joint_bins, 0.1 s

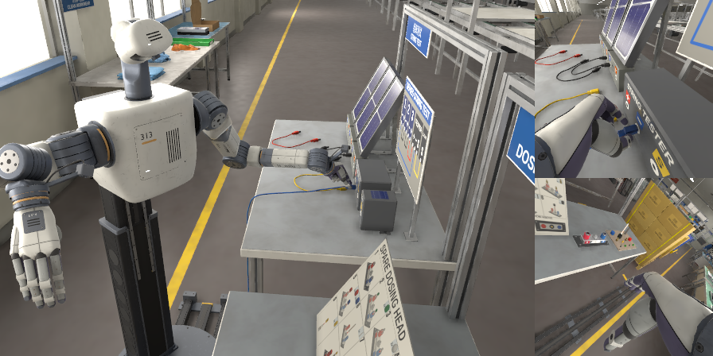R joints 107 104 -83 139 74 -89 57, 363 -422 325, 0 0 -100, 91 -42 0, 96, tips 15 -12 123, 21 106 124, 4 106 125, -13 107 122, -28 104 102. L joints -25 37 35 101 -3 -76 121, 320 719 60, 51 35 -79, 57 -82 0, 9, tips 14 -30 123, 16 -64 126, 7 -45 63, -10 -43 56, -22 -42 51. Torso joints 779. Base. Camera 1084 -648 863, -59 67 -45, 75 66 0

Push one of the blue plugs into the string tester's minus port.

128 128 128 128 128 128 128 255 128 128 128 128 128 128 128 128 128 128 128 128 128 128 128 123 126 133 135 130 125 126 79 129 126 129 128 130 129 128 126 131 128 129 128 127 127 127 128 128 128 128
